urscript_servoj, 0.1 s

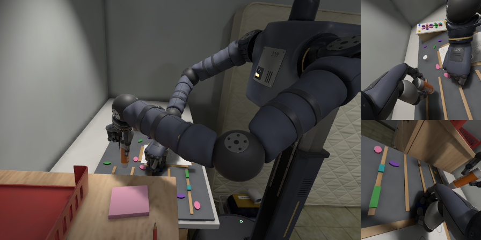R joints 49 36 -91 100 35 -37 28, 448 -41 9, 0 1 -100, 61 79 1, 4, tips 17 32 106, 18 58 108, 6 44 69, -9 41 62, -21 40 56. L joints 57 22 -66 78 75 -59 -29, 571 3 133, 0 0 -100, -29 96 0, 22, tips 16 -30 124, 24 -67 125, 7 -67 124, -10 -43 56, -22 -42 51. Torso joints 750. Base. Camera 509 637 531, -17 -90 -40, -98 15 9
servoj([0.8619, 0.6294, -1.5888, 1.7386, 0.6137, -0.6516, 0.4848]) # right
rq_move(245) # right
set_thumb([0.017, 0.032, 0.106]) # right
set_index([0.018, 0.058, 0.108]) # right
set_middle([0.006, 0.044, 0.069]) # right
set_ring([-0.009, 0.041, 0.062]) # right
set_little([-0.021, 0.040, 0.056]) # right
servoj([0.9936, 0.3788, -1.1567, 1.3539, 1.3112, -1.0258, -0.5053]) # left
rq_move(197) # left
set_thumb([0.016, -0.030, 0.124]) # left
set_index([0.024, -0.067, 0.125]) # left
set_middle([0.007, -0.067, 0.124]) # left
set_ring([-0.010, -0.043, 0.056]) # left
set_little([-0.022, -0.042, 0.051]) # left
set_torso([0.750])
set_base([0.000, 0.000, 0.0000])

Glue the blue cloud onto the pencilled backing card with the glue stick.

servoj([0.8712, 0.6370, -1.5839, 1.7594, 0.6212, -0.6670, 0.4863]) # right
rq_move(252) # right
set_thumb([0.017, 0.033, 0.105]) # right
set_index([0.018, 0.055, 0.106]) # right
set_ring([-0.010, 0.041, 0.062]) # right
servoj([0.9939, 0.3793, -1.1567, 1.3553, 1.3109, -1.0261, -0.5043]) # left
rq_move(237) # left
set_thumb([0.018, -0.055, 0.115]) # left
set_index([0.021, -0.053, 0.121]) # left
set_middle([0.006, -0.054, 0.119]) # left
set_ring([-0.010, -0.043, 0.055]) # left
set_little([-0.021, -0.042, 0.051]) # left
set_base([0.000, 0.000, 0.0001])
